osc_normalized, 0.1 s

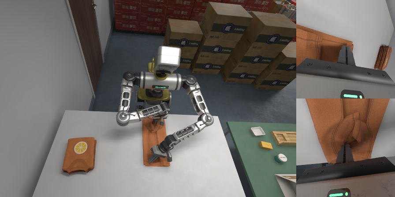R 237 1 841, -6 -13 -99, 23 -97 12, 3. L 535 -50 827, 37 -53 -76, 1 -82 57, 2. Base. Camera 838 -180 1892, -62 9 -78, 2 99 10

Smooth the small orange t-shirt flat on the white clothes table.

[0.003, 0.015, 0.000, 0.000, 0.000, 0.000, 0.89, 0.005, 0.002, 0.004, 0.000, 0.000, 0.000, 1.00, 0.000, 0.000, 0.000]
